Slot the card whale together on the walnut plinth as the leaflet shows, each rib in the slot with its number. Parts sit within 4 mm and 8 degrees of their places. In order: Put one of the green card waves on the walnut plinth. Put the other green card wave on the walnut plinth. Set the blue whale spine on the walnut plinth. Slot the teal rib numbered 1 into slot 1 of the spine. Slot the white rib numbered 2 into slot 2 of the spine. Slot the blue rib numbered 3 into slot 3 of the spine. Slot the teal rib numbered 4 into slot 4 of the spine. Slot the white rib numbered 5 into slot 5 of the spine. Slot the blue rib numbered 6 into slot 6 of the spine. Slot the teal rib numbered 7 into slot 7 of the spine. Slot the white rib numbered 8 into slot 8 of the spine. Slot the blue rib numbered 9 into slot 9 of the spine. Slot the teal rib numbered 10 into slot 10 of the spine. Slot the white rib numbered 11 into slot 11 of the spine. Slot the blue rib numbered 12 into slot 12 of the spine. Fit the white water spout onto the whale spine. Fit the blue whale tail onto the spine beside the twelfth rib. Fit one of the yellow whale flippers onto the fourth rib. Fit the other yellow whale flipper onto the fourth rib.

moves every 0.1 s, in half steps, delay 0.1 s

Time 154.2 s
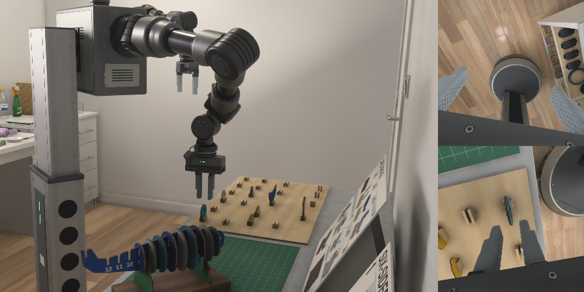C511 R493607599500600500405500531024e510500551 L468545768500600500559500419110e418467800

hold
hold
R502510501
R502520501
R501528503500502500500
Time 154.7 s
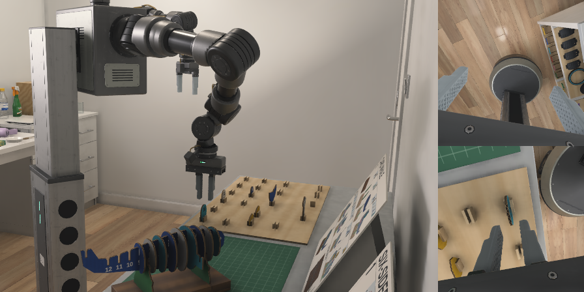C511 R494609599500600500405500531024e511501552 L468545768500600500559500419110e418467800

R499532502
R500530500
R498524499
hold
R500504500
